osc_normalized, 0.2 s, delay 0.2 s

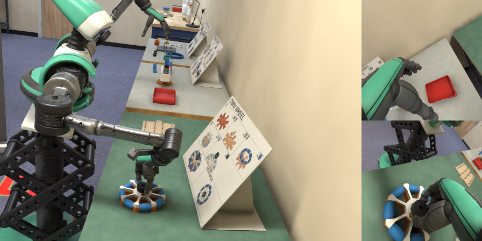R 311 -531 47, 0 0 -100, -34 94 0, 19, tips 15 23 124, 15 70 125, 7 43 73, -10 40 65, -21 39 58. L 419 329 348, 0 0 -100, -100 0 0, 96, tips 15 12 123, 21 -106 124, 4 -106 125, -13 -107 122, -28 -104 102. Base. Camera 171 -1469 663, 22 90 -38, 97 -18 13

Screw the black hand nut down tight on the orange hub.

[-0.002, 0.005, -0.009, -0.004, 0.005, -0.609, 0.94, 0.000, 0.000, 0.000, 0.000, 0.000, 0.000, 0.000, 0.000, -0.006, 0.000, 0.000, -0.008, 0.000, 0.007, -0.007, 0.000, 0.000, 0.000, 0.000, 0.000, 0.000, -1.00, 0.000, 0.000, 0.000, 0.000, 0.000, 0.000, 0.000, 0.000, 0.000, 0.000, 0.000, 0.000, 0.000, 0.000, 0.000, 0.000, 0.000, 0.000]
